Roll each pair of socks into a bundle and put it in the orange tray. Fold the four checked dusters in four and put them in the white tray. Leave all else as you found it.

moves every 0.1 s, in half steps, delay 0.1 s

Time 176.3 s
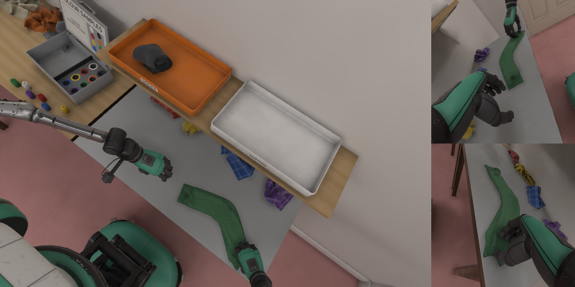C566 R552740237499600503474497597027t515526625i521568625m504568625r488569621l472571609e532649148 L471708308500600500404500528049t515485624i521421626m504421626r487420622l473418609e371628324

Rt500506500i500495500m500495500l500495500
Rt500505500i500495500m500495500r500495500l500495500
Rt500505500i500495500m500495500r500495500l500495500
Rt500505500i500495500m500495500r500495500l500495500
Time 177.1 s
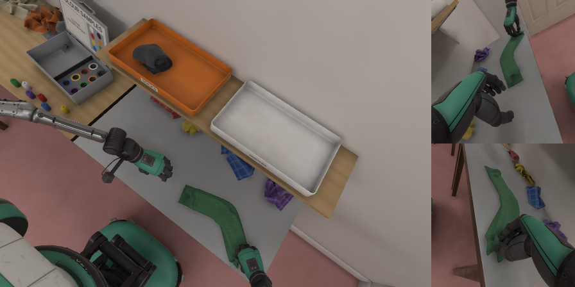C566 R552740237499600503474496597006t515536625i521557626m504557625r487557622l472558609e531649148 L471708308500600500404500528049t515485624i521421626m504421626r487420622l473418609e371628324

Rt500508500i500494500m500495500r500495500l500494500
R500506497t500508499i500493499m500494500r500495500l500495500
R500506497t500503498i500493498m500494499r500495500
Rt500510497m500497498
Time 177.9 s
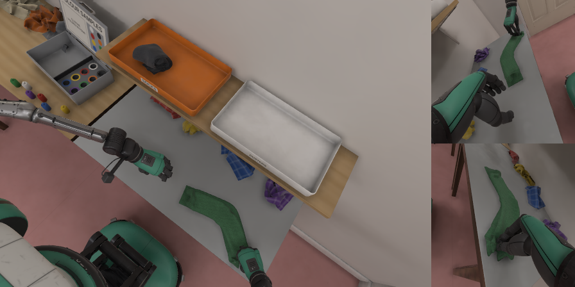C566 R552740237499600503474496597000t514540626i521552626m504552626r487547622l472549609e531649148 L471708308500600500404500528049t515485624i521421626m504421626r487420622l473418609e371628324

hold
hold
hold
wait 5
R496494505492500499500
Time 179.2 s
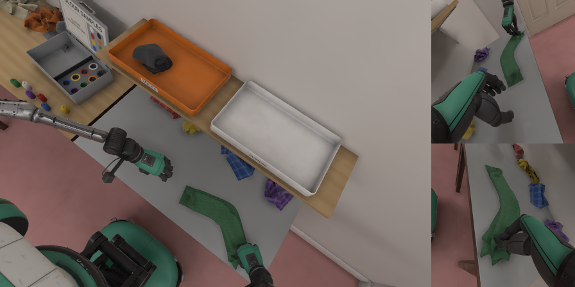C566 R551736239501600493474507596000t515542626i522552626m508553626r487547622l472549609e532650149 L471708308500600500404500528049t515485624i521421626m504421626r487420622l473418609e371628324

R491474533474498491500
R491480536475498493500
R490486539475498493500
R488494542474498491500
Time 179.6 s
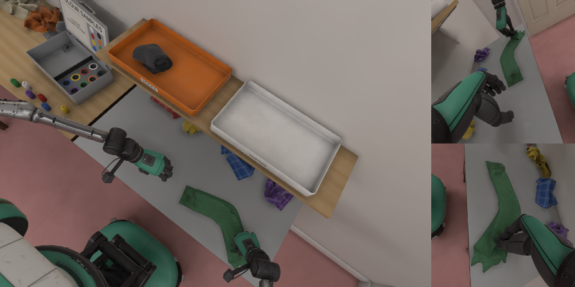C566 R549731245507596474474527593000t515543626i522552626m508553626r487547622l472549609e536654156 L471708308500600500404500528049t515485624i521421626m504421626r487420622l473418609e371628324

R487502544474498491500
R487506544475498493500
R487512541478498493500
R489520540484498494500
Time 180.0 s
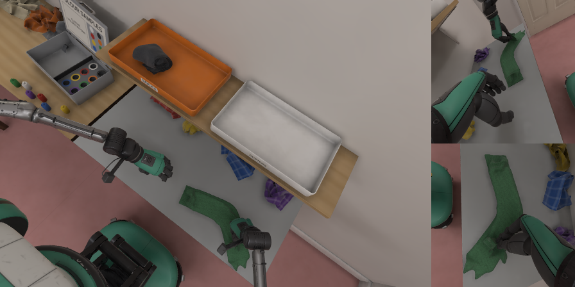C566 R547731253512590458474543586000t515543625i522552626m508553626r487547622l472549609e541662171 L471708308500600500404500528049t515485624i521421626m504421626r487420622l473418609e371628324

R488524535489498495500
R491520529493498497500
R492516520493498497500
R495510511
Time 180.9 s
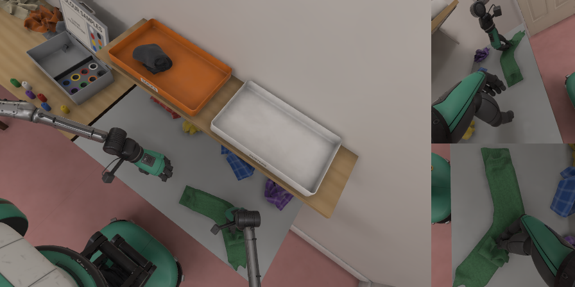C566 R545736262516585449474553581000t515543625i522552626m508554626r487547622l472549609e542668186 L471708308500600500404500528049t515485624i521421626m504421626r487420622l473418609e371628324

R500496500519500506500t501494498i499509499m498509499r500516501l499516501
R498498501519500506500t502483499i499515499m499513499r500519501l500518500
R500498503519500506500t503480499i499516499m499514500r501512499l501513500
R501498504519500506500t501485500m500508500l501507499
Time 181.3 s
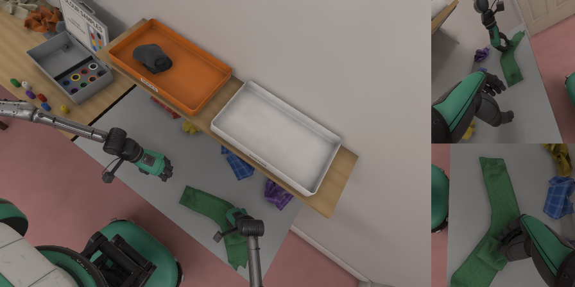C566 R544736263513592462472540587014t515534624i521562625m504563625r487565623l472566610e541667180 L471708308500600500404500528049t515485624i521421626m504421626r487420622l473418609e371628324

R499498508519500506500t500495500i500503500m500502500
R498498511519500506500t500501500
R496500512520500508500
R496500512519500506500i500499500
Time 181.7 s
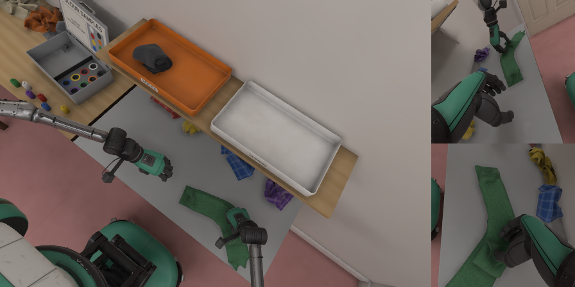C566 R544736265508597476470526592028t515526624i521568625m504568625r488568621l472570609e541666175 L471708308500600500404500528049t515485624i521421626m504421626r487420622l473418609e371628324

R496502515519500506500
R496502515519500506500
R496502515519500506500t500504500i500498500m500499500r500496500l500495500
R494500516519498506500t501512498i500495499m500497500
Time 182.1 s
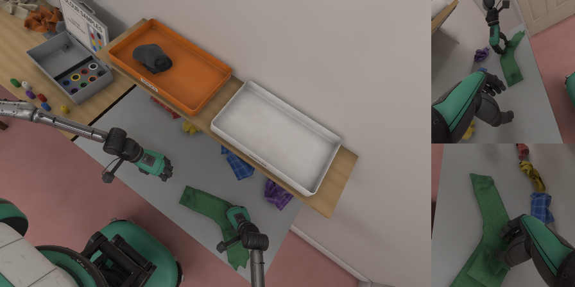C566 R543737269504599490469511595026t515526624i521567625m504568625r488568621l472570609e540666172 L471708308500600500404500528049t515485624i521421626m504421626r487420622l473418609e371628324

R495502518519500506500t501518495i499491498m500495499r500496500
R497502517517500507500t499496501i500502501m500501501r500503500l500504500
R497500510511500505500
Rm500503501
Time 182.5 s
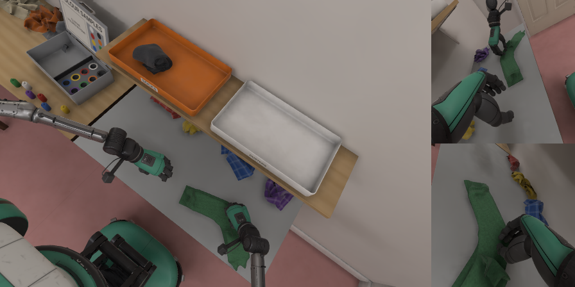C566 R542737273499600503469497595015t516535623i521564625m504566625r488565621l472568609e539667170 L471708308500600500404500528049t515485624i521421626m504421626r487420622l473418609e371628324

Rt500495501
hold
R500498500
R500482500
R499462498
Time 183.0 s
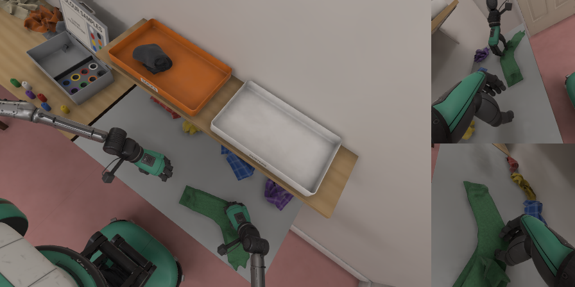C566 R542736273499600503469496595026t515527625i521567626m504567626r488568622l472570609e539667170 L471708308500600500404500528049t515485624i521421626m504421626r487420622l473418609e371628324

R503450483
R509450464500502500500
R514462446500504500500
R517476434500504500500
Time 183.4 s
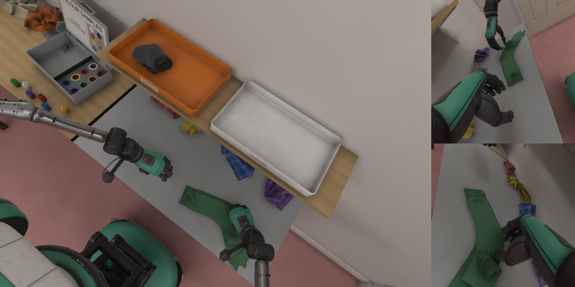C566 R543726268499600504470496595026t515527625i521567626m504567626r488568622l472570609e539662165 L471708308500600500404500528049t515485624i521421626m504421626r487420622l473418609e371628324

R521490429
R522500426498502501500
R520506425498504501500
R520508425
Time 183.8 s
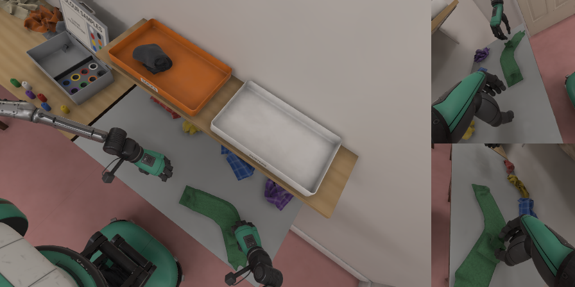C566 R547724255499600504472496596026t515527625i521567626m504567626r488568622l472570609e535653154 L471708308500600500404500528049t515485624i521421626m504421626r487420622l473418609e371628324

R521512429500502500500
R520520437
R514530454
R507534471
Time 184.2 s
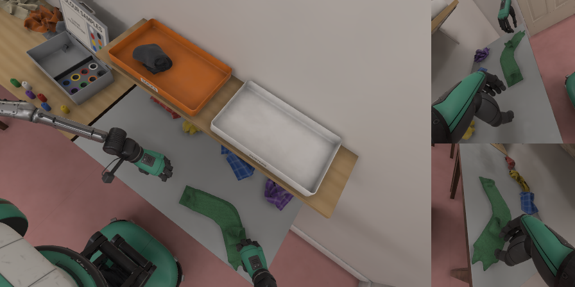C566 R551728238500600504474496596026t515527625i521567626m504567626r488568622l472570609e530644146 L471708308500600500404500528049t515485624i521421626m504421626r487420622l473418609e371628324

R504522488
hold
hold
hold
hold
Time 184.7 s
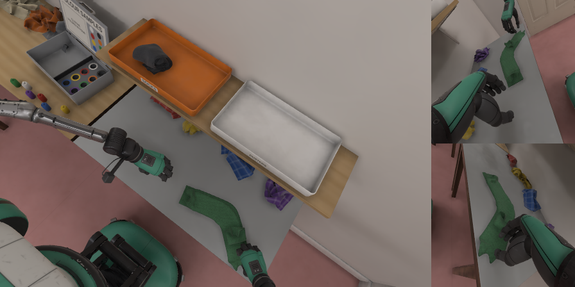C566 R552732236499600504474496596026t515527625i521567626m504567626r488568622l472570609e530644146 L471708308500600500404500528049t515485624i521421626m504421626r487420622l473418609e371628324

R494510499500502500500
R492522499500504500500
R490526500
R492522499500502500500
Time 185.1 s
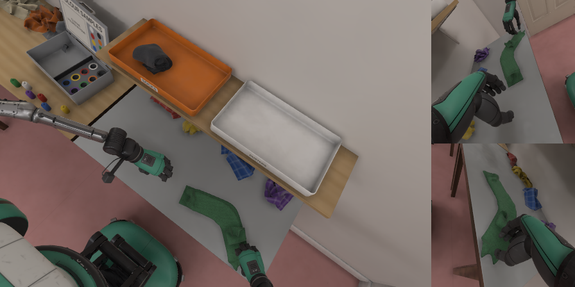C566 R551735236499600504475496597026t515527625i521567626m504567626r488568622l472570609e530645146 L471708308500600500404500528049t515485624i521421626m504421626r487420622l473418609e371628324

R494514499500502500500
hold
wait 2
R500500500
R500504500
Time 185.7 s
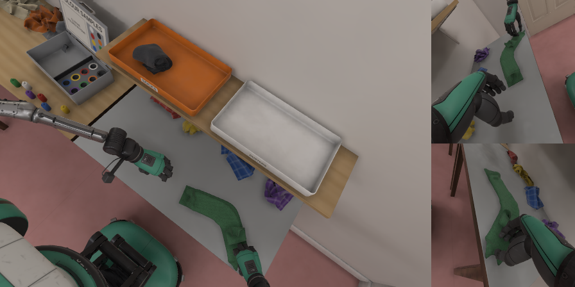C566 R550738236499600504476496597026t515527625i521567626m504567626r488568622l472570609e530646147 L471708308500600500404500528049t515485624i521421626m504421626r487420622l473418609e371628324

R500508500
R500510500
R499510498
R499508498
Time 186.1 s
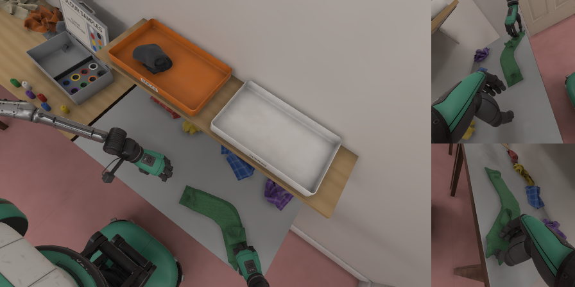C566 R550739236499600504476496597026t515527625i521567626m504567626r488568622l472570609e531646147 L471708308500600500404500528049t515485624i521421626m504421626r487420622l473418609e371628324

R500508500
R500500500
hold
R500500500
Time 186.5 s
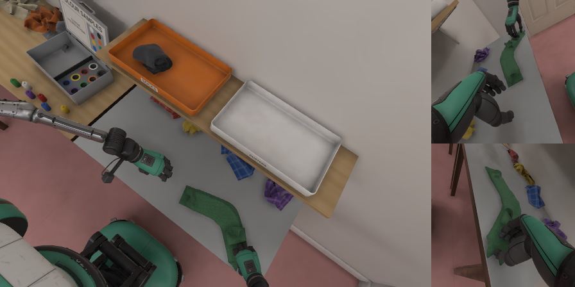C566 R550740236499600503476496597026t515527624i521567626m504567626r488568622l472570609e531647147 L471708308500600500404500528049t515485624i521421626m504421626r487420622l473418609e371628324

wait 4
R500502500
R500504500
hold
hold
R500506500t500499500
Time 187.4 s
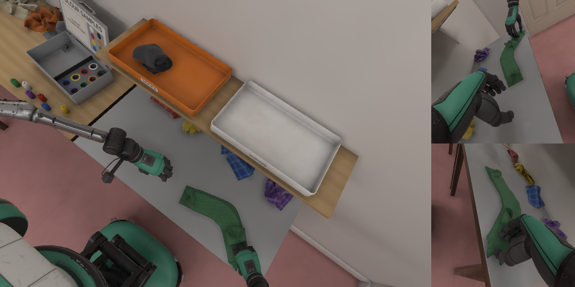C566 R550740236499600504476496597026t515526624i521567626m504567626r488568622l472570609e531647147 L471708308500600500404500528049t515485624i521421626m504421626r487420622l473418609e371628324

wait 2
Rt499499500
hold
Ri500500499
Rt500501500i500496499m500497499r500498500l500498500
Rt500504500i500495500m500494500r500495500l500495500
R500504500i500496500
Rt500504500i500496500m500495500r500495500l500495500
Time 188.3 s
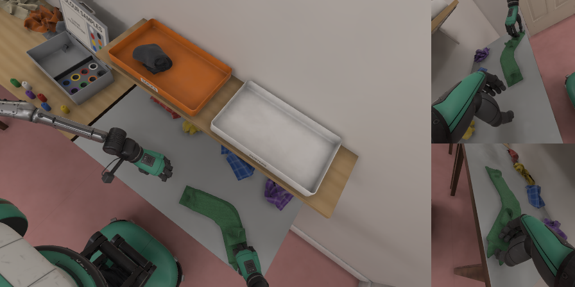C566 R550740236500600503476497597022t515527624i521564625m504564625r488566622l472568609e531647147 L471708308500600500404500528049t515485624i521421626m504421626r487420622l473418609e371628324

Rt500504500i500495500m500494500r500495500l500495500
Rr500495500l500495500
Rt500504500i500495500m500495500r500495500l501495500
Rt500504500i500495500m500494500r500495500l501495500
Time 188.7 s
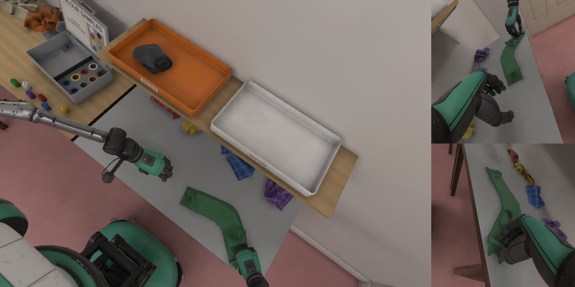C566 R550740236500600504476496597011t515532624i521558625m504557626r488558622l472561609e531647147 L471708308500600500404500528049t515485624i521421626m504421626r487420622l473418609e371628324

Rt500504500i500495500r500495500l500495500
R499506498t500504500i500495500m500494500r500495500l500495500
Rt500504500i500495500m500494500r500495500l500495500
Rt500505500i500495499r500495500l500495500
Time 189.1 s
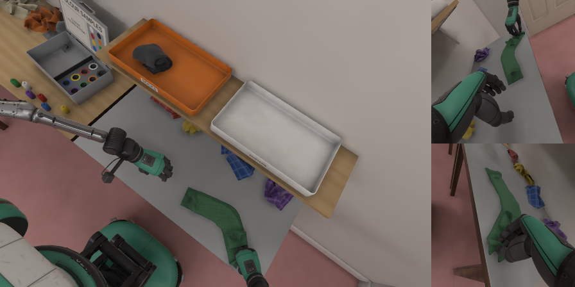C566 R550740236500600504476496597002t515535625i521553626m504551626r488552622l472554609e531647147 L471708308500600500404500528049t515485624i521421626m504421626r487420622l473418609e371628324

R500506497t500507499i500494498m500499499r500495500l500495500
R500506497t501510497i499494498m501496498
Rt503526489i498485494m501491495
Rt505540479i497477489m501486493
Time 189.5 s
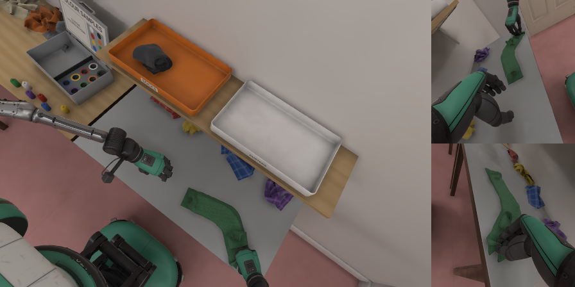C566 R550740236500600504476496597000t515536625i521551626m504551626r488547622l472549609e531647147 L471708308500600500404500528049t515485624i521421626m504421626r487420622l473418609e371628324

R499504498t507545474i497474486m501485492
hold
Rt506544474
hold
Rm500485492
R500506500
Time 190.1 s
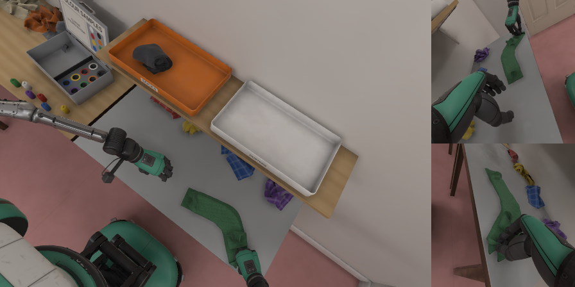C566 R550740236500600504476496597000t516537625i522551626m506550626r488547622l472549609e531647147 L471708308500600500404500528049t515485624i521421626m504421626r487420622l473418609e371628324

hold
R502504499
hold
hold
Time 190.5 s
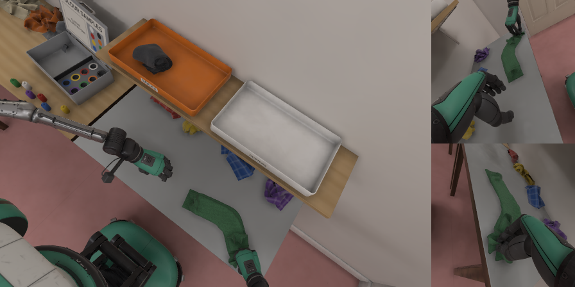C566 R550740236499600504476496597000t516537625i522551626m503547625r488547622l472549609e531647147 L471708308500600500404500528049t515485624i521421626m504421626r487420622l473418609e371628324

R498492504493500500500
R496480508487500499500
R496468515482498495500
R493462522478498493500t505543474
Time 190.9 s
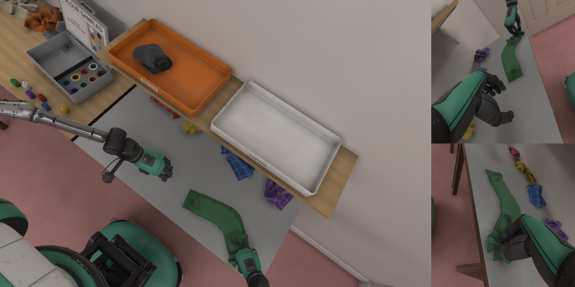C566 R549738236499600499476501597000t516537624i522551626m503546625r488547622l472549609e531647148 L471708308500600500404500528049t515485624i521421626m504421626r487420622l473418609e371628324

R492464530477500494500i496473486
R492470537477500494500
R490478541477498494500
R489484544477498492500
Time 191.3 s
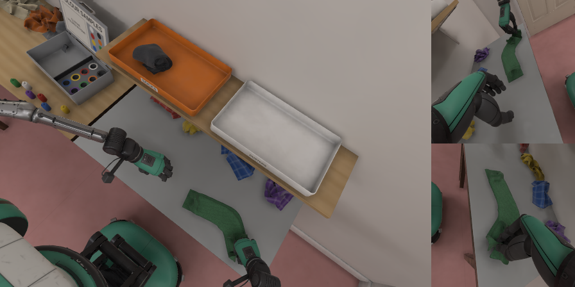C566 R548731242504598482475518595000t516538624i522551626m503546625r488547622l472549609e534651152 L471708308500600500404500528049t515485624i521421626m504421626r487420622l473418609e371628324

R488494545478498493500
R486502546479498495500
R486508546483496493500
R488514545485496493500
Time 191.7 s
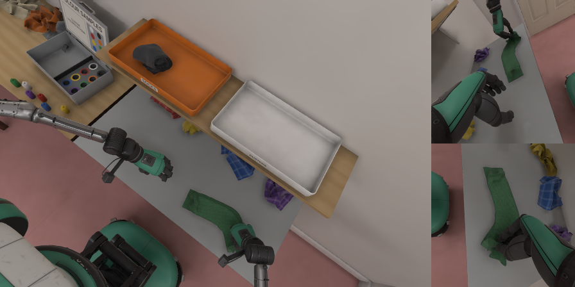C566 R546729251508594466475535590000t516538624i522551626m503546625r488547622l472549609e539662165 L471708308500600500404500528049t515485624i521421626m504421626r487420622l473418609e371628324

R489522540490496497500
R489526537494496499500
R490524531496496498500
R492516523
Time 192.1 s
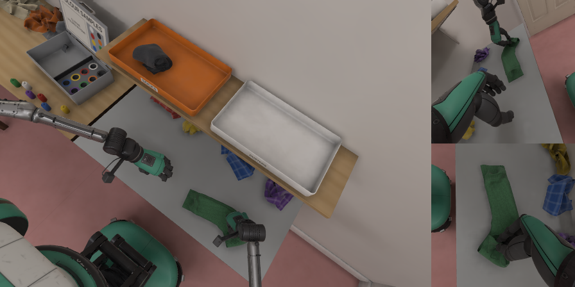C566 R544733259512591459474542587000t516538624i522551626m503546625r488547622l472549609e540670177 L471708308500600500404500528049t515485624i521421626m504421626r487420622l473418609e371628324

R496508512499498498500
R500502503500498500500
hold
hold
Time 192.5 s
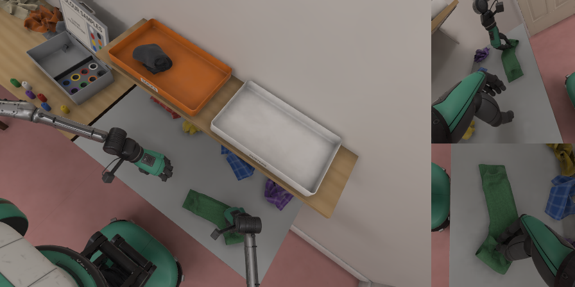C566 R543736263513590458472544585000t516538624i522551626m503546625r488547622l472549609e540672181 L471708308500600500404500528049t515485624i521421626m504421626r487420622l473418609e371628324

hold
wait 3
R500500503507500503500t505542476i496474487m502490494r500501500l500501500
R498498504512500504500t503530485i498485493m501498497r499507501l499506501
R500498503515500504500t500505497i499503499m500513501r499518502l499515501
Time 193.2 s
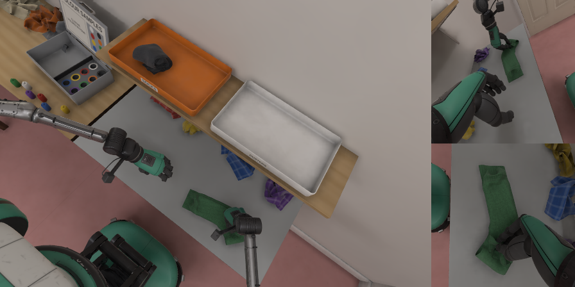C566 R543736263513591460472542586000t516538624i522551626m503546625r488547622l472549609e540672180 L471708308500600500404500528049t515485624i521421626m504421626r487420622l473418609e371628324

R500498503516500506500t499489500i499515500m500520501r500518500l499518500
R499498506516500506500t498485501i498518500m501518501r501511499l501515499
R497498507516500506500t499483501i499514499m501513500r501507499l501508499
R497498510516500506500t500493500i499505499m500505500l501504499
